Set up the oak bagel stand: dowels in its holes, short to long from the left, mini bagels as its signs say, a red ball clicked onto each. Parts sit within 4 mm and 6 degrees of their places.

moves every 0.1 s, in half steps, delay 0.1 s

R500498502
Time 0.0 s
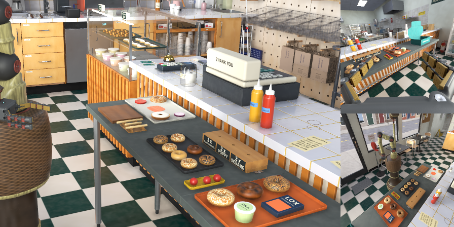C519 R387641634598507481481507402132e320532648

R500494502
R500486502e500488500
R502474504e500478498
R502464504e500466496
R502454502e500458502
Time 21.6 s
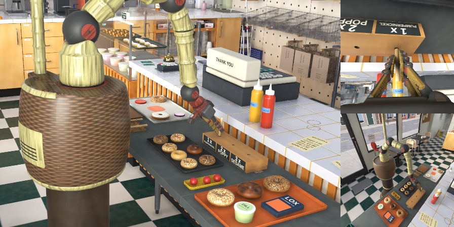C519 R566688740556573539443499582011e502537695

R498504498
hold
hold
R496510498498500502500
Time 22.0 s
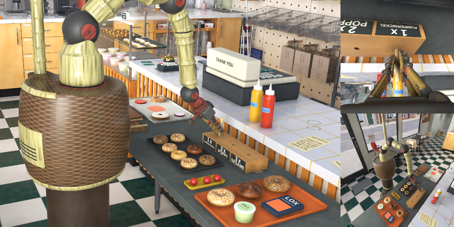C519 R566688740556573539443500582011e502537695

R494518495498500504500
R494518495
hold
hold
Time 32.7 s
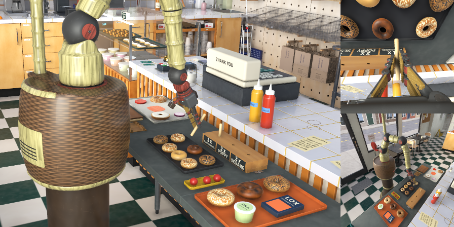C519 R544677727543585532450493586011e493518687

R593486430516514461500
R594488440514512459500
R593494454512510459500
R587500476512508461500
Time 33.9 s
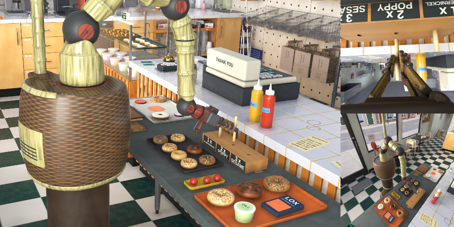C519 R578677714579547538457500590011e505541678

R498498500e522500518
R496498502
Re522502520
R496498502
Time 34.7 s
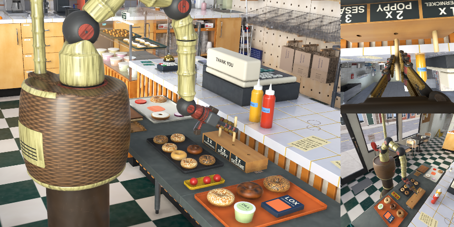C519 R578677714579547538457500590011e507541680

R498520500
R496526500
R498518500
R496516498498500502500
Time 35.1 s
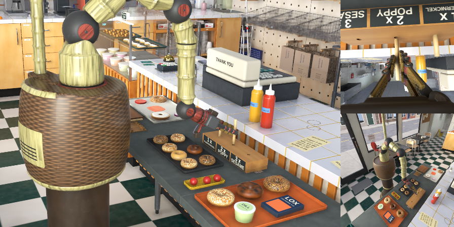C519 R578682714580547538457500590011e508546680

R494514497
R494512497
hold
hold
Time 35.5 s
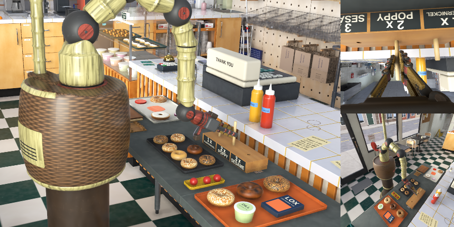C519 R578683714580546538457500590011e508548681

R494524497
R494540497
R494548497498500504500
R494542497
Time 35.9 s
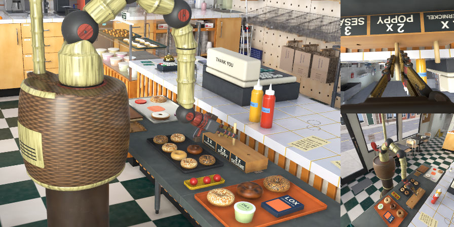C519 R578686714580546538457501590011e508551681

R494530497
hold
hold
R494512497
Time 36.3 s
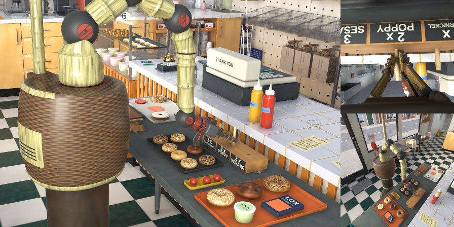C519 R578690714580546538457501590011e509554681

R494508497500500504510
R496504498500500504509
R496502498500500502515
hold
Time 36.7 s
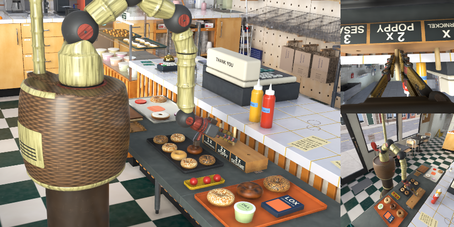C519 R578690714580547538457501590014e509554681

R498494498
hold
hold
hold
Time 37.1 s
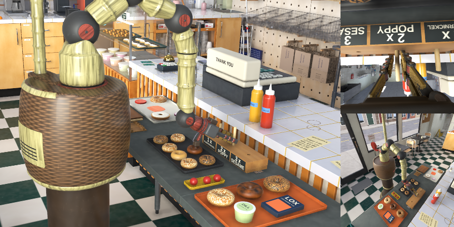C519 R578690714580547538457501590025e509554681

R498496500
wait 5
Re546496524
Re546496524
Re546496524
R496494498
R479484490500500502500
R453474486497500506500
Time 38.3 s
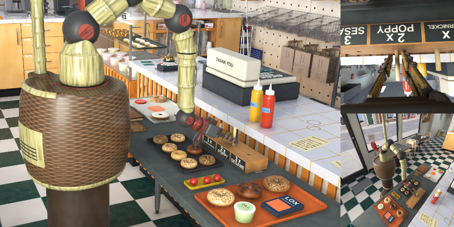C519 R578690714580547538457501590026e508552681

R420468497494496518500
R398470517491492531500
R392476542488490539500
R392486558486488541500
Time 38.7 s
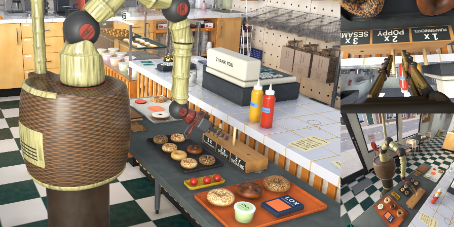C519 R564685714573557538455498589026e504541683

R395494569484488541500
R395496569482488541500
R395492569482486539500
R395492567483486537500
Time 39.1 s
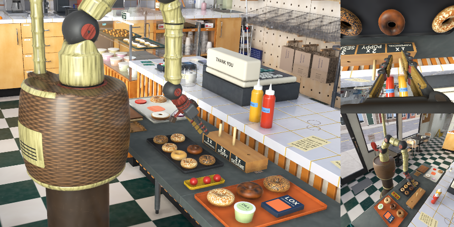C519 R541683728548581534449494586026e492523695

R397492567481486532500
R399494567481486530500
R403496569479486528500
R411498566479488526500
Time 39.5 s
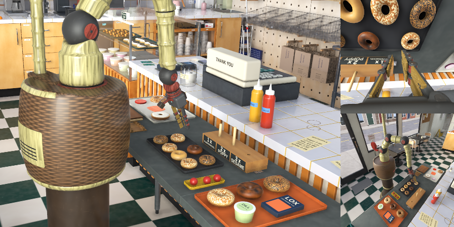C519 R520683742526593526442494581026e482517705

R437498548484492519500
R463498527491494511500
R481498514495496506500
R485494513498498504500
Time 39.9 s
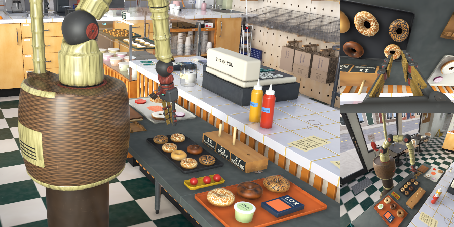C519 R509683751515597518439495579026e479515713

R485496511496498504500
R485496511496498504500
R487498513496498504500
R487498513496498504500
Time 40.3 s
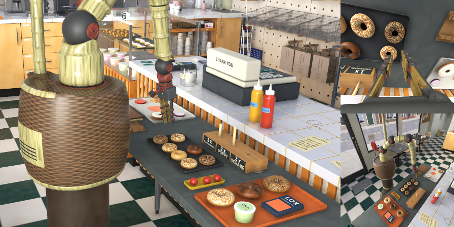C519 R506683753512598516438495578026e480514718

R483498510498498504500
R479498510498498504500
R481496508496498504500
R474498518491498505500
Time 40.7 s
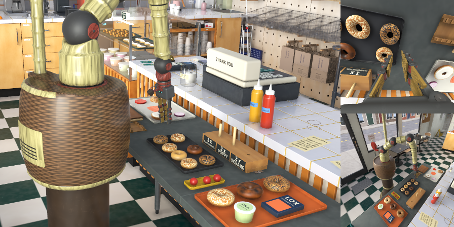C519 R503683757509599514437495577026e479514722

R452500542483498510500
R432502566479502514500
R419502575478506520500
R417502575480510522500
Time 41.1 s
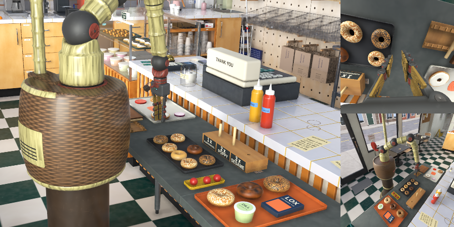C519 R494684764503600504437499577026e473517728

R421502573482514524500
R423502573482516524500
R425504575483518527500
R427504576485518529500
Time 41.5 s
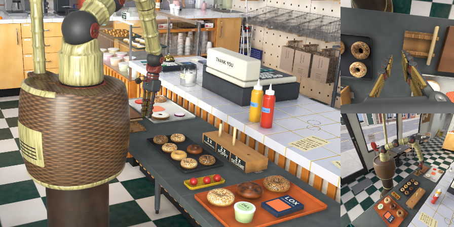C519 R476685782485598487445502583026e464530738

R429506574485516529500
R435504568489512527500
R444504557492510523500
R458500542496508518500
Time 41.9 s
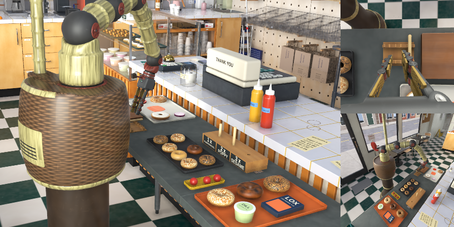C519 R462687797466592480453502588026e461547743

R471498527499506512500
R485496515499504508500
R494496503
R498498498502500502500
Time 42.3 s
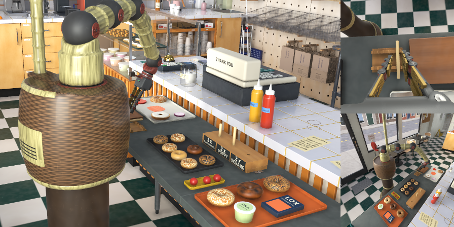C519 R457687803459589478456501590026e460553744

hold
hold
R500520496
R500542496
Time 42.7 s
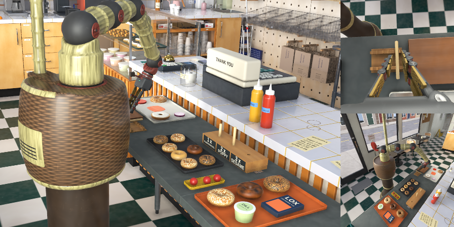C519 R457688803459589479456500590026e460554744

R499556494500500502500
R500548496502500502474
R500538496
R498528496
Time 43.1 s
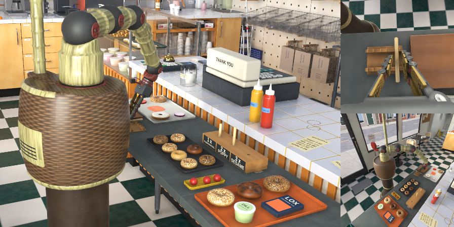C519 R457699803457588479455500589026e461565744

R498514496
hold
hold
hold
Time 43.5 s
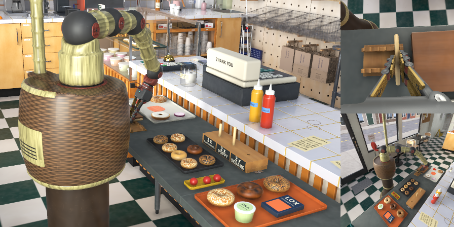C519 R457702803458588479455500590012e461567744

hold
hold
hold
hold
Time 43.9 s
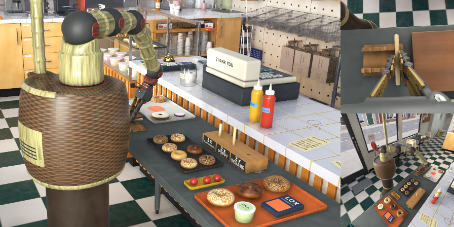C519 R457702803458588479455500590011e461567744

R501492494
hold
hold
hold
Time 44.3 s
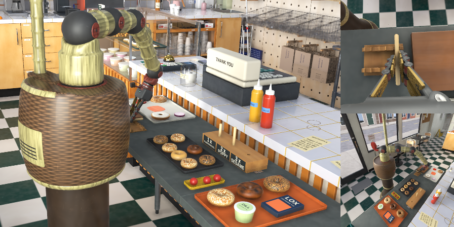C519 R457702802458588479455500590011e461567744

hold
R500468496
R505442490500500498500
R529420473503498492500
R554424443505498486500
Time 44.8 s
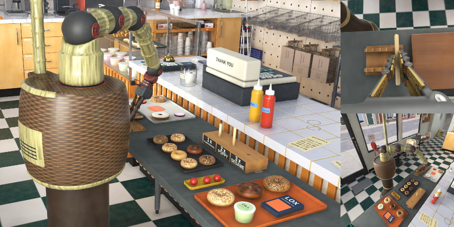C519 R458695802459589480456500590011e461555744

R580442421508496481500
R595466404510494475500
R602484399513492473500
R604486399515490471500
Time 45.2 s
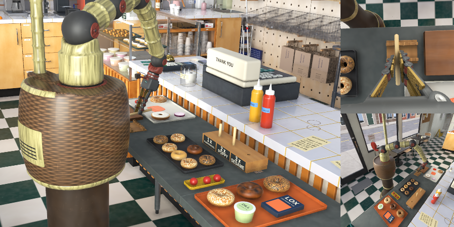C519 R472686788470594484454500589011e467537739

R604484401515490471500
R602482401515490473500
R602482399517492473500
R604484399518494476500
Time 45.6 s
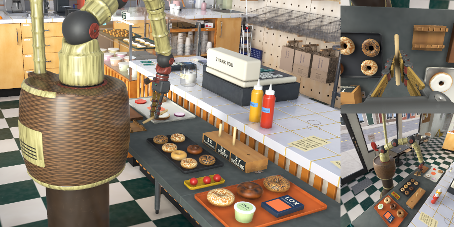C519 R493683769488599494448499585011e475521728

R604484399520498476500
R604484401520504476500
R601484403520510476500
R599484405518514476500
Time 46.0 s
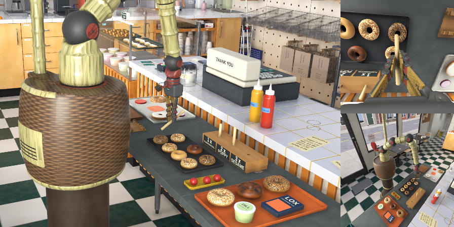C519 R516680746507599510447495585011e489511711

R601484403519516474500
R604484397521516472500
R606486393519518470500
R608484396517518467500
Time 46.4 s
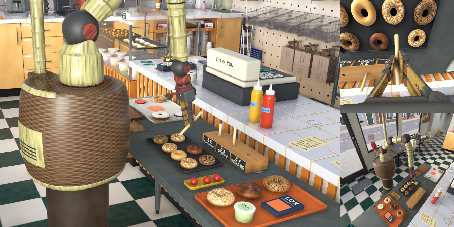C519 R536677727526594522456492589011e500509695

R606484397513518465500
R606482399512518461500
R604482399510518459500
R604482399510518459500
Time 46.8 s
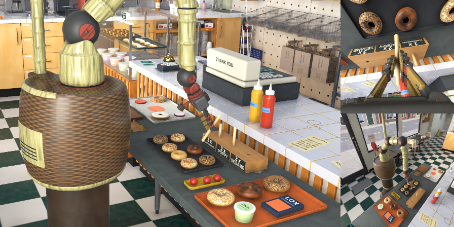C519 R558674707550582526465492593011e510514680

R607486408508516457500
R606490419506514454500
R597498447504510456500
R585504474504504460500
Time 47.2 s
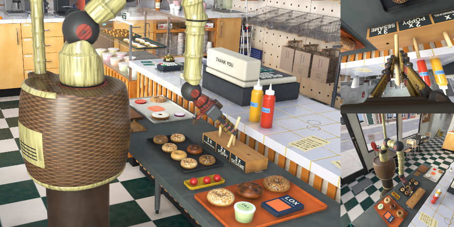C519 R579671689574563524472496596011e519526669

R563508496503502470500
R540508504502500480500
R518502506
R504498500500500496500
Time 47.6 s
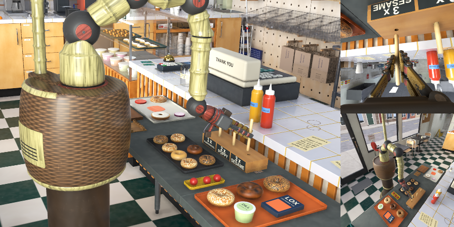C519 R591673688584549525472499596011e522535668

Re513508509
hold
hold
R496514504498500500500
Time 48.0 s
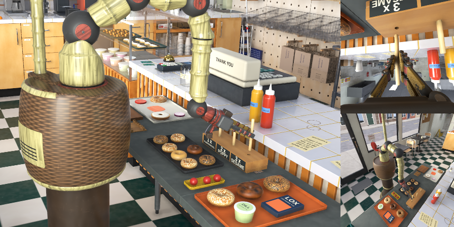C519 R592673688585547525472499596011e523536668

R493526507496500500500
R491528505
R494520501
R494516497
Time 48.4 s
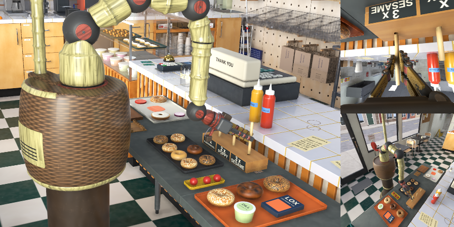C519 R591678689585547524472501596011e523542670

R492516497500500502500
R492516497
hold
hold
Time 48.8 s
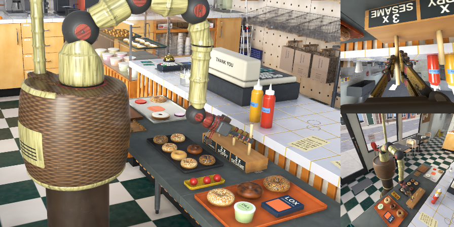C519 R591680689585546524472501596011e524543670

hold
R494528499
R494544499
R492550499
R490548497499500506500
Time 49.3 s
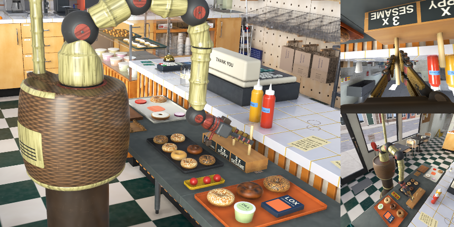C519 R591682689586546524473501596011e524546670

R488538497
R490528497
Re508504505
hold
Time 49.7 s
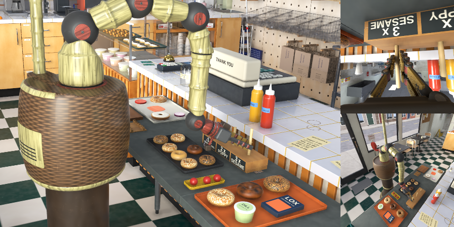C519 R591687689585546524473501596012e525551671

hold
R492506497
R496500500500500502510
R496500500500500502509
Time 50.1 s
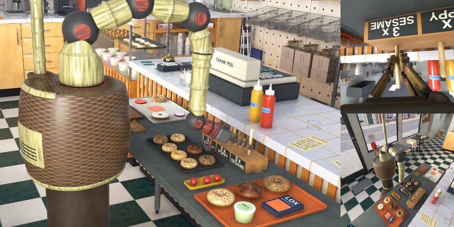C519 R591687689585547524473501596011e525550671

hold
hold
hold
hold
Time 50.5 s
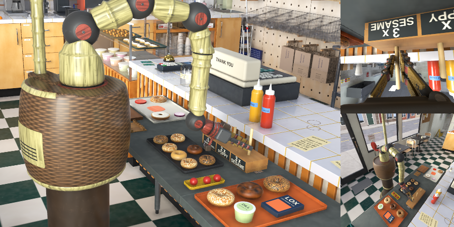C519 R591688689585547524473501596020e525551671

R498494500
R508494501
R516494503500500500480
R514494505
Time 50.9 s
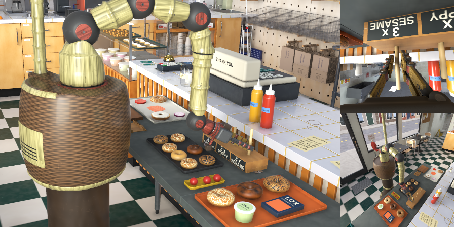C519 R593687690585547524473501596017e525550670

R504498502
hold
hold
hold
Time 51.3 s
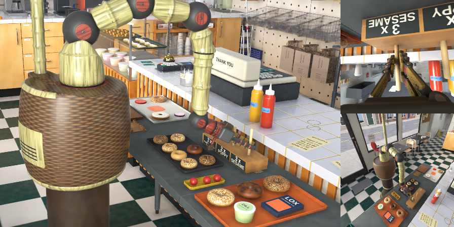C519 R594687690585548524473501596011e525550670

hold
R496508500
R494518499500500502500
R492524499
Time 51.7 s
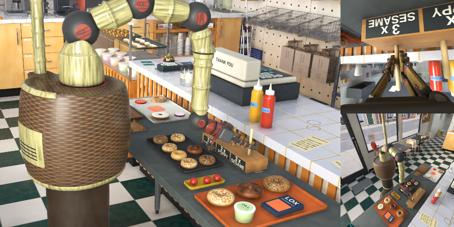C519 R594687690585547524473501596010e525550670

R492528497498500504500
R492528497
hold
hold
R494518497
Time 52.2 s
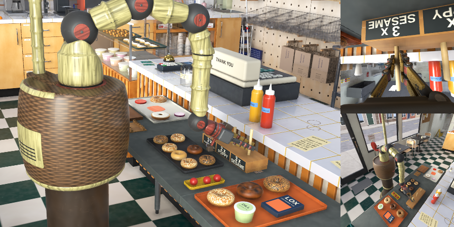C519 R594688690585547524473501596010e525552671

R494514499500500504510
R496510500
R498506500500498502515
R498504500
R500494500500500500500
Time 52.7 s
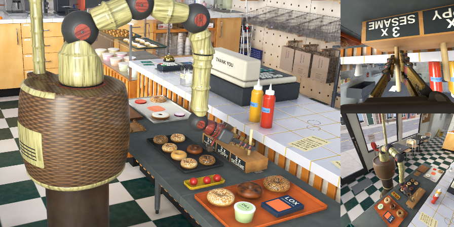C519 R594689690585548524472501596014e525552671

R494490497
R488490497
R474484494
R457474492500500500540
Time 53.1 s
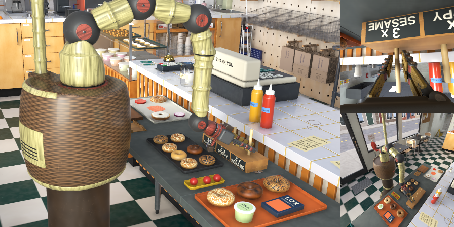C519 R593689690585548524472501596026e525551670

R426468501499496506540
R404466517501490512540
R390476540500484520540
R388486560500480526540
